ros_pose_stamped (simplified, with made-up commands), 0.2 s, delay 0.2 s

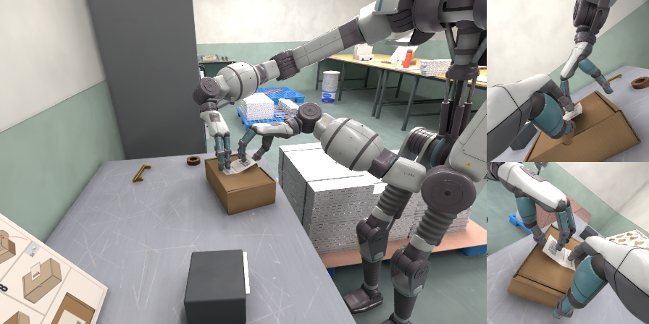R 681 -261 94, 2 9 -100, 7 99 9, 110, tips 21 -7 153, 30 123 155, 5 126 155. L 603 -200 111, 57 3 -82, -82 -3 -57, 21, tips 21 -37 153, 30 -78 155, 5 -78 155. Base. Camera 892 564 496, -30 -84 -44, -94 34 -2
right_pose: {position: {x: 0.6808, y: -0.2615, z: 0.0938}, orientation: {x: 0.033, y: 0.998, z: 0.047, w: 0.009}}
right_gripper: {position: 0.1104}
right_thumb: {thumb_x: 0.0208, thumb_y: -0.0065, thumb_z: 0.1531}
right_index: {index_x: 0.0297, index_y: 0.1231, index_z: 0.1547}
right_middle: {middle_x: 0.0052, middle_y: 0.1255, middle_z: 0.1546}
left_pose: {position: {x: 0.6034, y: -0.1998, z: 0.1109}, orientation: {x: -0.687, y: 0.661, z: -0.207, w: 0.218}}
left_gripper: {position: 0.0208}
left_thumb: {thumb_x: 0.0208, thumb_y: -0.0366, thumb_z: 0.1532}
left_index: {index_x: 0.0300, index_y: -0.0780, index_z: 0.1548}
left_middle: {middle_x: 0.0053, middle_y: -0.0777, middle_z: 0.1547}
base: {forward: 0.0000, left: 0.0000, turn_left: 0.000}

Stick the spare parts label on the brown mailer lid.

right_pose: {position: {x: 0.6804, y: -0.2631, z: 0.0871}, orientation: {x: 0.034, y: 0.999, z: 0.033, w: 0.004}}
right_gripper: {position: 0.1071}
right_thumb: {thumb_x: 0.0209, thumb_y: -0.0064, thumb_z: 0.1531}
right_index: {index_x: 0.0297, index_y: 0.1230, index_z: 0.1548}
right_middle: {middle_x: 0.0050, middle_y: 0.1190, middle_z: 0.1555}
left_pose: {position: {x: 0.6037, y: -0.2001, z: 0.1106}, orientation: {x: -0.688, y: 0.661, z: -0.207, w: 0.218}}
left_gripper: {position: 0.0227}
left_thumb: {thumb_x: 0.0205, thumb_y: -0.0355, thumb_z: 0.1533}
left_index: {index_x: 0.0300, index_y: -0.0781, index_z: 0.1547}
left_middle: {middle_x: 0.0053, middle_y: -0.0778, middle_z: 0.1546}
base: {forward: -0.0001, left: 0.0000, turn_left: 0.000}
